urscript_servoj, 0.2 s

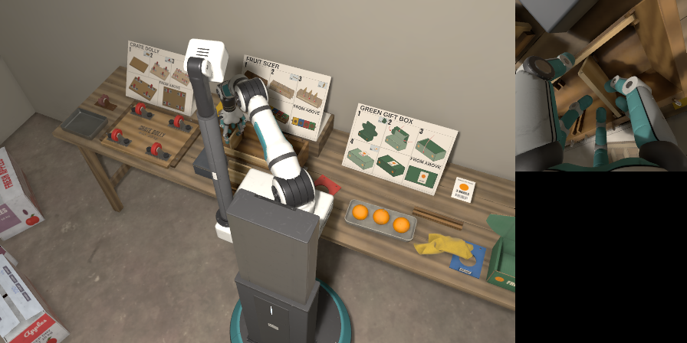R joints -49 61 71 -2 49 50, 498 491 118, 2 -2 -100, 100 0 2, 74, tips 0 -70 147, 21 -7 147, 19 26 147, -19 26 147, -21 -7 147. Torso joints 824. Base. Camera -729 -339 1653, 54 32 -78, 44 -90 -7
servoj([-0.8516, 1.0580, 1.2356, -0.0361, 0.8508, 0.8729])
rq_move(136)
set_thumb([0.000, -0.070, 0.147])
set_index([0.021, -0.007, 0.147])
set_middle([0.019, 0.026, 0.147])
set_ring([-0.019, 0.026, 0.147])
set_little([-0.021, -0.007, 0.147])
set_torso([0.824])
set_base([0.000, 0.000, 0.0000])

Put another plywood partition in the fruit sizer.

servoj([-0.8576, 1.0049, 1.2653, -0.0355, 0.8750, 0.8473])
set_middle([0.019, 0.027, 0.147])
set_little([-0.021, -0.007, 0.146])
set_base([0.000, 0.000, -0.0002])
